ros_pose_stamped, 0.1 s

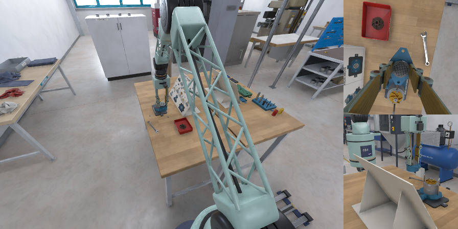R 930 -48 186, 0 0 -100, 0 100 0, 48. Camera 58 182 858, 70 -25 -66, -34 -94 0
pose: {position: {x: 0.9297, y: -0.0475, z: 0.1861}, orientation: {x: 0.000, y: -1.000, z: 0.000, w: 0.002}}
gripper: {position: 0.0483}

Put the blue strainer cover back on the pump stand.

pose: {position: {x: 0.9745, y: -0.0476, z: 0.2081}, orientation: {x: 0.000, y: -1.000, z: 0.000, w: 0.000}}
gripper: {position: 0.0387}
